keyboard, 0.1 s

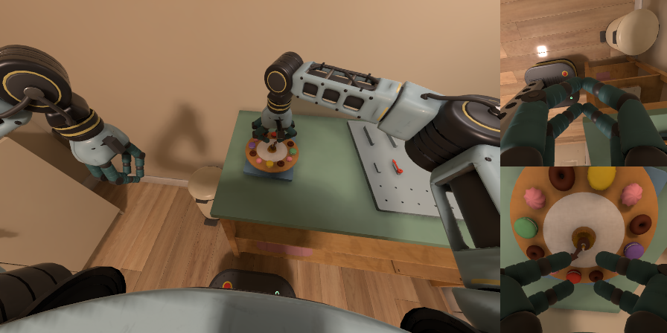R 73 386 407, 0 99 13, -100 0 -4, 22, tips 19 -19 109, 19 19 109, -19 19 109, -19 -19 109. L -285 328 227, 1 100 0, 28 0 96, 0, tips 18 5 130, 19 -8 130, -19 -8 130, -19 5 131. Base. Camera 455, 0 80 60, 100 0 0

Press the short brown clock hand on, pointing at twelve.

R> d2 r4 s1 e8
